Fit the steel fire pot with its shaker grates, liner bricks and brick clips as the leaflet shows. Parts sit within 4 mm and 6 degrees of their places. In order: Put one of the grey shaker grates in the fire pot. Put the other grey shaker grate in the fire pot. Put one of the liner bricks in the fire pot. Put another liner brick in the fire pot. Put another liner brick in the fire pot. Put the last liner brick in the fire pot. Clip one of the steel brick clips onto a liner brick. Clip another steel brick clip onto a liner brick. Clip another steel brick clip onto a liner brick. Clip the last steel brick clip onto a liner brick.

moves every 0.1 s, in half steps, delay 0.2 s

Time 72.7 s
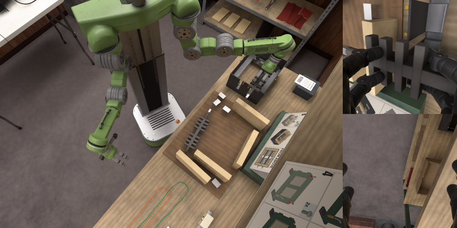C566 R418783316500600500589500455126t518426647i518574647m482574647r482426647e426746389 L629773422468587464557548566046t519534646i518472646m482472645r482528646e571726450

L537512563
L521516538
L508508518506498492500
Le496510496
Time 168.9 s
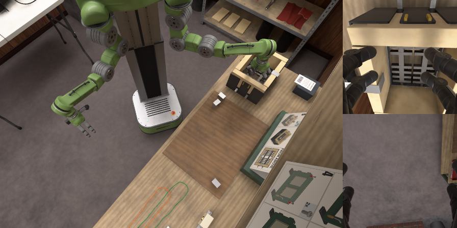C566 R371784362500600500568500427126t518426647i518574647m482574647r482426647e404746427 L623767428519598506428510568059t518538646i518463646m482462647r482538647e549736457

L406518481510504494500
L420540485510504500500
L436562489510502504500
L446580491508500508500
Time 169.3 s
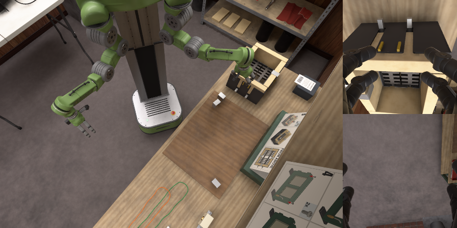C566 R371784362500600500568500427126t518426647i518574647m482574647r482426647e404746427 L603768424527595513431510571059t518538646i518463646m482462647r482538647e531741460

L450588491508502508500
L454586493506502506500
L460578493504500504500
L474562496502500502500
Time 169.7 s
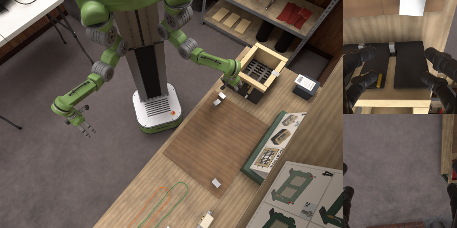C566 R371784362500600500568500427126t518426647i518574647m482574647r482426647e404746427 L590784421524595519431503573059t518538646i518463646m482462647r482538647e524747463

L488544500
L496524502
hold
L500500502
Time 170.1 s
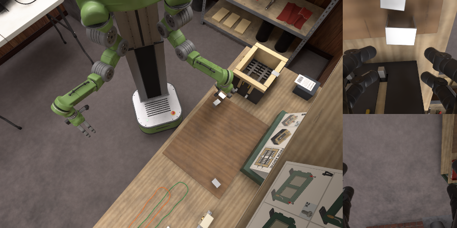C566 R371784362500600500568500427126t518426647i518574647m482574647r482426647e404746427 L584798420523595522431500573059t518538646i518463646m482462647r482538647e521752465

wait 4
L502500502
hold
hold
L500508502t500499500m500501500r500499500
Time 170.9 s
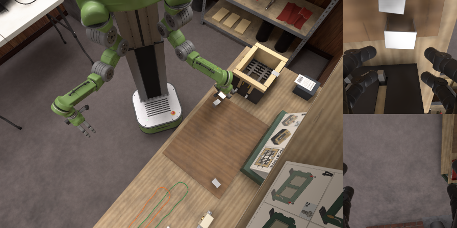C566 R371784362500600500568500427126t518426647i518574647m482574647r482426647e404746427 L584799420522595521432500573059t518538646i518463646m482462647r482538647e521753465

L502516502500502500500
L502524502
L500526502
L498530502
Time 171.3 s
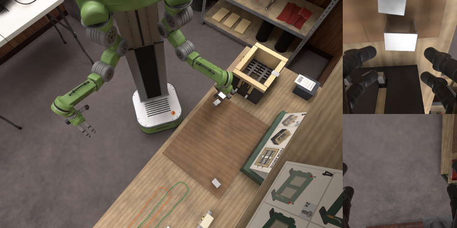C566 R371784362500600500568500427126t518426647i518574647m482574647r482426647e404746427 L584801420522595521432500573059t518537646i518463646m482463647r482537647e521753465

L500526502
L500516502
hold
hold
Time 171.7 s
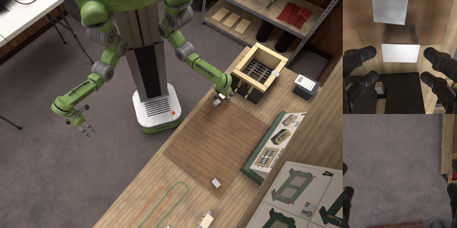C566 R371784362500600500568500427126t518426647i518574647m482574647r482426647e404746427 L584807420522595521432500573058t518537646i518463646m482463647r482537647e520756465

hold
Lt500491500i500510501
Li500509501
Li500510501
Lt500497500i500510500
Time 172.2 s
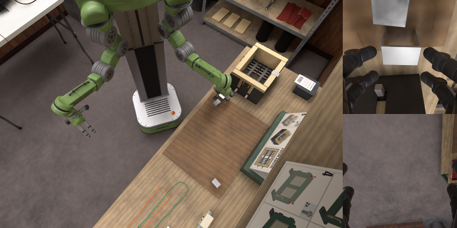C566 R371784362500600500568500427126t518426647i518574647m482574647r482426647e404746427 L584808420523595521432500573054t518535647i518465647m482463647r482537647e520756465

Lt500496500i500511500
Lt500495500i500511499
Lt500492499
Lt500490498i500510498
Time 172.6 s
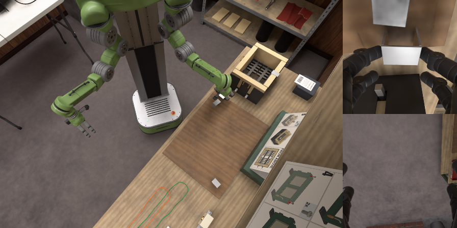C566 R371784362500600500568500427126t518426647i518574647m482574647r482426647e404746427 L584808420523595521432500573041t518530647i518473649m482463647r482537647e520756465

Lt500489497
Lt500488496
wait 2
L504480502
L510458504
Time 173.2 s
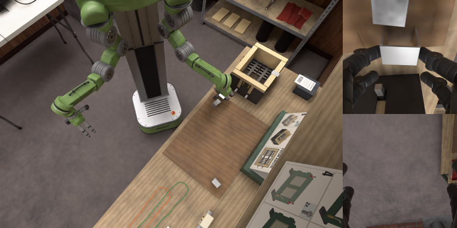C566 R371784362500600500568500427126t518426647i518574647m482574647r482426647e404746427 L584808420523595521432500573040t518527646i518471649m482463647r482537647e520756465

L526432504
L540416505
L550406507
L556402507500498500500
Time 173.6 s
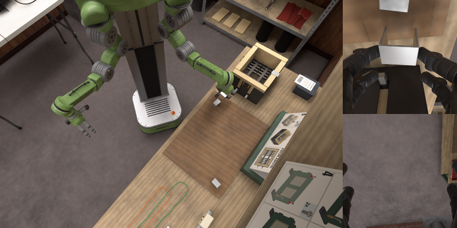C566 R371784362500600500568500427126t518426647i518574647m482574647r482426647e404746427 L587800420523595521432500574040t518526646i518470649m482463647r482537647e522753464

L558402509
L556404511
L556406513
L560412513500498498500
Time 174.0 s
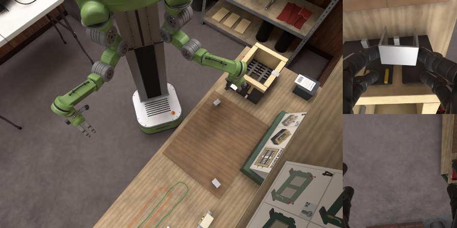C566 R371784362500600500568500427126t518426647i518574647m482574647r482426647e404746427 L598779422522595521432500573040t518526646i518470649m482463647r482537647e530743458

L568438517
L576466523500498500500
L588486535500496500500
L595494547500494498500
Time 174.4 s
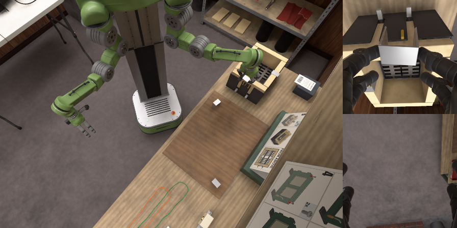C566 R371784362500600500568500427126t518426647i518574647m482574647r482426647e404746427 L612762424522595521431500572040t518526646i518470649m482463647r482537647e541732454

L589496565500494498500
L573496579500494498500
L543496595500494496500
L511496606498492496500
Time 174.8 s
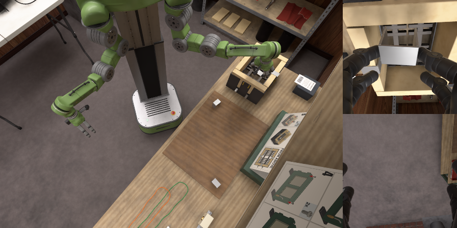C566 R371784362500600500568500427126t518426647i518574647m482574647r482426647e404746427 L631760434520595523428499569040t518526646i518470649m482463647r482537647e555729453

L477498608
L455500603500496498500
L445506591502496500500
L443512577
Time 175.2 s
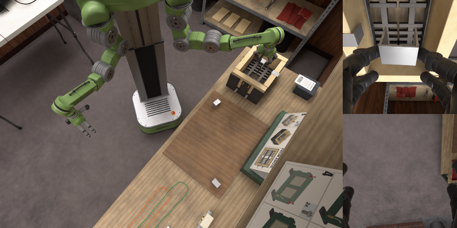C566 R371784362500600500568500427126t518426647i518574647m482574647r482426647e404746427 L636760455520595523425500566040t518526646i518470649m482463647r482537647e556731462

L457520553
L472524530
L486518514
hold
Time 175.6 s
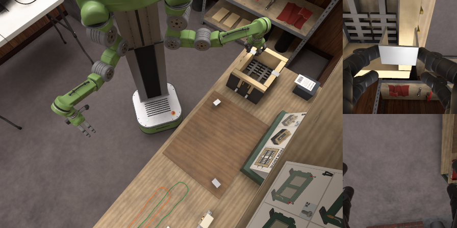C566 R371784362500600500568500427126t518426647i518574647m482574647r482426647e404746427 L625762472521595523424501565040t518526646i518470649m482463647r482537647e545736470

hold
hold
hold
hold
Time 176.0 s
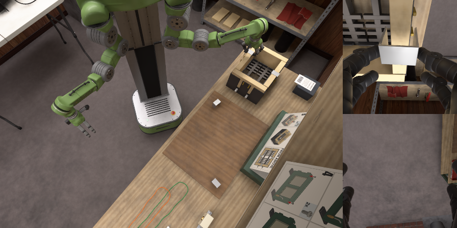C566 R371784362500600500568500427126t518426647i518574647m482574647r482426647e404746427 L624764473520595524424500565040t518526646i518470649m482463647r482537647e543738471

hold
L498498502
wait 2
L496506506498500498500
L494514508
L494518506498502498500
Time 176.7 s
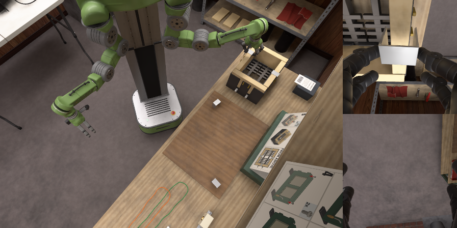C566 R371784362500600500568500427126t518426647i518574647m482574647r482426647e404746427 L624764473520595524424500565040t518526646i518470649m482463647r482537647e543738471

L496520502
L498526502
L500530502
L498530502
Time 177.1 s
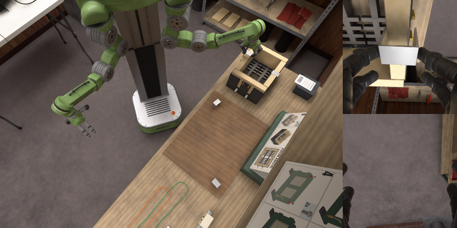C566 R371784362500600500568500427126t518426647i518574647m482574647r482426647e404746427 L623769474522595522424502565040t519526646i518470649m482463647r482537647e541741471

L498530502
L498530502
L498526502
L498514502
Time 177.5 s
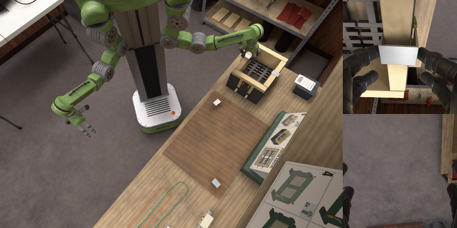C566 R371784362500600500568500427126t518426647i518574647m482574647r482426647e404746427 L623776474521595523424501565040t519526646i518470649m482463647r482537647e540745472

hold
hold
hold
Lt500513500i500488500m500499500r500501500
Lt500520500i500487500
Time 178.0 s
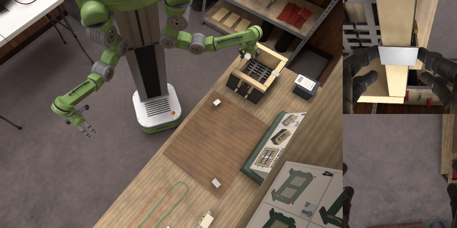C566 R371784362500600500568500427126t518426647i518574647m482574647r482426647e404746427 L623778474522595522424502565040t518526646i518470649m482463647r482537647e539747472

Lt500521500i500486500
Lt500505500i500495499
Lt500495500i500502498
Lt500492501
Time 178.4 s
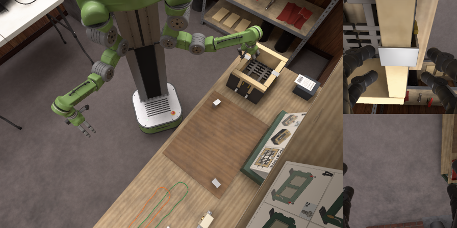C566 R371784362500600500568500427126t518426647i518574647m482574647r482426647e404746427 L623779474521595523424502565069t519544646i518459649m482462647r482538647e539747472

Li500504499
Li500502499
Lt500499500
hold
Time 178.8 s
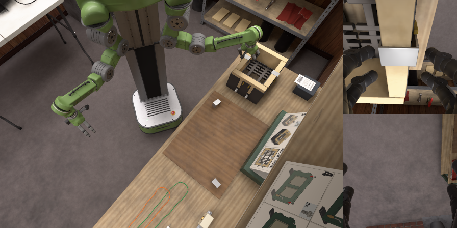C566 R371784362500600500568500427126t518426647i518574647m482574647r482426647e404746427 L623779474521595523424502565061t519538647i518461648m482462647r482538647e539747472

hold
L498480502
L500462500
L506452486498496502500e524478492
L512452466498492502500e536474484
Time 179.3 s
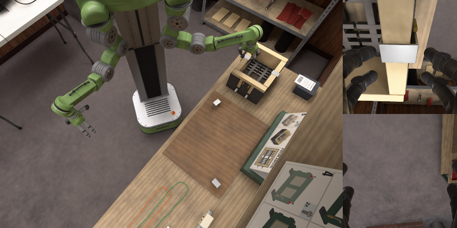C566 R371784362500600500568500427126t518426647i518574647m482574647r482426647e404746427 L623776474522595523424502565059t519538647i518462647m482462647r482538647e539746472

L519464438498486502500
L523480414496480502500
L517492402494474504500
L509498398492466504500
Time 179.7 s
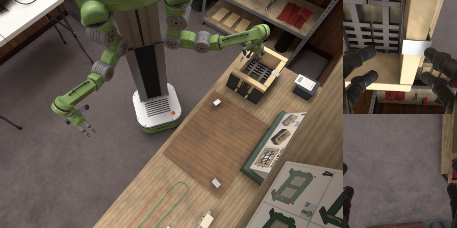C566 R371784362500600500568500427126t518426647i518574647m482574647r482426647e404746427 L626768464518596523419501559059t519538647i518462647m482462647r482538647e545740468

L497500398490456504500
L485502402488448504500
L473500410486444502500e514470466
L463500419484440500500e504492474
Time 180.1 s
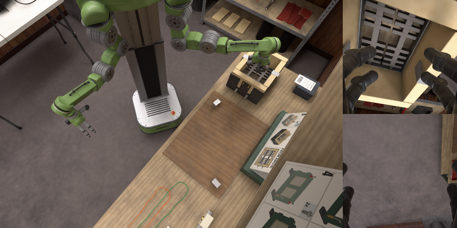C566 R371784362500600500568500427126t518426647i518574647m482574647r482426647e404746427 L627768441508597522406500534059t519538647i518462647m482462647r482538647e553729459

L451502427484440500500e490502482
L441502433484440500500e476504488
L429504437486442498500e464512494
L419508443488448498500e454522499
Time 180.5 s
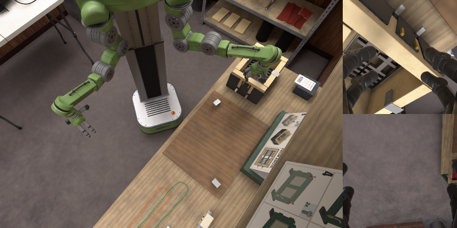C566 R371784362500600500568500427126t518426647i518574647m482574647r482426647e404746427 L618768423500599513400501490059t519538647i518462647m482462647r482538647e554725453

L419526453490458498500
L425548461492468498500
L428562469494476498500
L426566473494480500500
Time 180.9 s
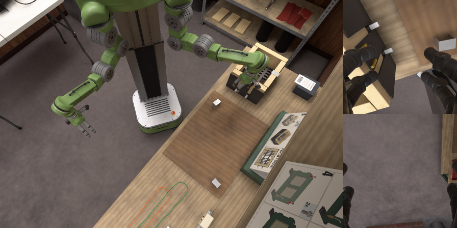C566 R371784362500600500568500427126t518426647i518574647m482574647r482426647e404746427 L601772411499600505410501456059t519538647i518462647m482462647r482538647e544729453

L424566475496482500500
L424566477496484500500
L430564481496488500500
L440560487498490500500
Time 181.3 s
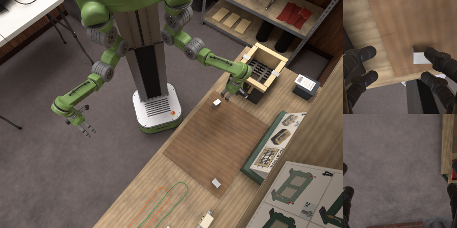C566 R371784362500600500568500427126t518426647i518574647m482574647r482426647e404746427 L585787405500600502418501443059t519538647i518462647m482462647r482538647e533739456

L462550495
L482540498498498500500
L496522500
hold
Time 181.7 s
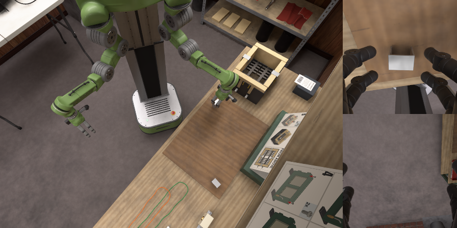C566 R371784362500600500568500427126t518426647i518574647m482574647r482426647e404746427 L575799402500600500421500438059t519538647i518462647m482462647r482538647e525745460

hold
hold
hold
hold
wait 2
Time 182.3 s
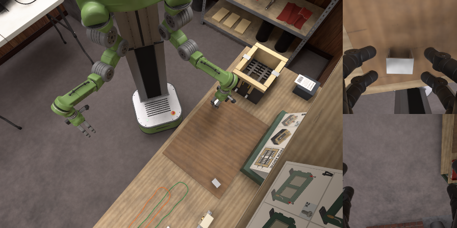C566 R371784362500600500568500427126t518426647i518574647m482574647r482426647e404746427 L574801402500600500421500438059t519538647i518462647m482462647r482538647e525746460

hold
L500508500i500501500m500501500r500499500
L500516500e502514496
L500524502
L500528502
L500528502
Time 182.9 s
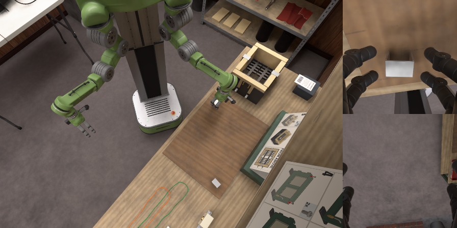C566 R371784362500600500568500427126t518426647i518574647m482574647r482426647e404746427 L574803402500600500421500438059t519538647i518463647m482463647r482537647e525747460

L500528502
L500516502
hold
hold
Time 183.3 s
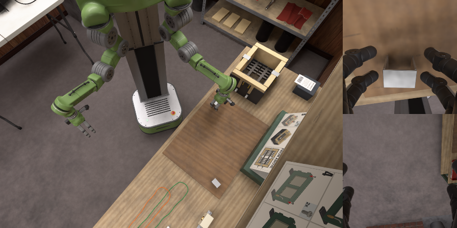C566 R371784362500600500568500427126t518426647i518574647m482574647r482426647e404746427 L575809402500600500421500438059t519538647i518463647m482463647r482537647e525750460

Lm500509500r500491500
Lm500510501r500490501
Lm500510501r500490501
Lm500510500r500489500
Lm500512499r500488499
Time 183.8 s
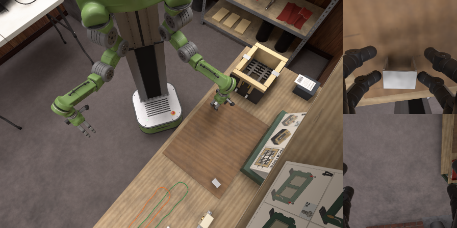C566 R371784362500600500568500427126t518426647i518574647m482574647r482426647e404746427 L574809402500600500421500438059t519538647i518463647m482469647r482531647e524751460

Lr500488498
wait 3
L502480502
L510458506
L530436512
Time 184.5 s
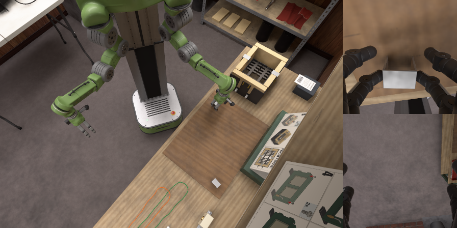C566 R371784362500600500568500427126t518426647i518574647m482574647r482426647e404746427 L574809402500600500421500438059t519538647i518463647m482472649r482528649e525751460

L548424519500500498500
L562416523498498496500
L568416527498498496500
L572416529496498496500
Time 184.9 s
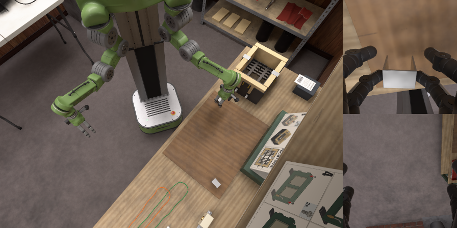C566 R371784362500600500568500427126t518426647i518574647m482574647r482426647e404746427 L580797404501600499421500438059t519538647i518463647m482472649r482528649e527745459

L572418531496498494500
L568418531498498494500
L566418531498498494500
L566424533498498494500
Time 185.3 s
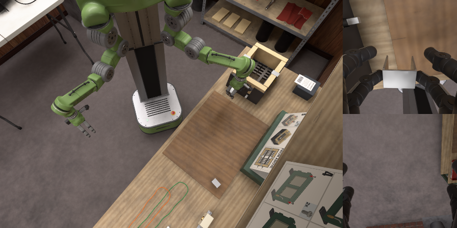C566 R371784362500600500568500427126t518426647i518574647m482574647r482426647e404746427 L596779409504600496422501437059t519538647i518463647m482472649r482528649e535739457

L566434535500496496500
L575458541
L585480549502496498500
L589494555500492498500
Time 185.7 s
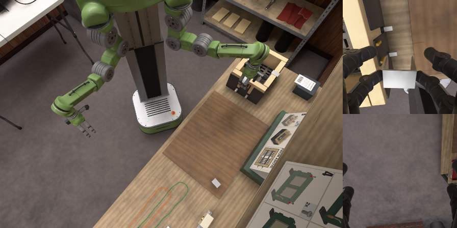C566 R371784362500600500568500427126t518426647i518574647m482574647r482426647e404746427 L611764416507600495424502436059t519538647i518463647m482472649r482528649e545730456

L591498561500492498500
L589498567502492498500
L585498571502492496500
L581498575500492496500
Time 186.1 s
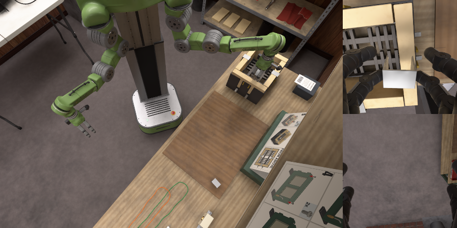C566 R371784362500600500568500427126t518426647i518574647m482574647r482426647e404746427 L630761427507600496426503432059t519538647i518463647m482472649r482528649e558725457

L575498579500492496500
L569496585502492496500
L565498589502492498500
L557498595502492502500
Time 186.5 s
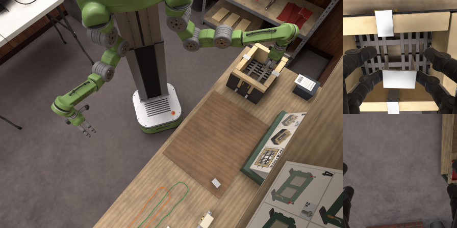C566 R371784362500600500568500427126t518426647i518574647m482574647r482426647e404746427 L648761443507600497431503428059t519538647i518463647m482472649r482528649e572721462

L549498597502494506500
L539504595502496508500
L531512588502498508500
L519522564502498504500
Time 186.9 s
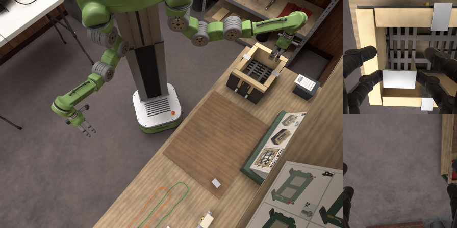C566 R371784362500600500568500427126t518426647i518574647m482574647r482426647e404746427 L661761463504600499434502425059t519538647i518463647m482472649r482528649e583714470

L506526536
L500518514
L498506504500500498500
hold
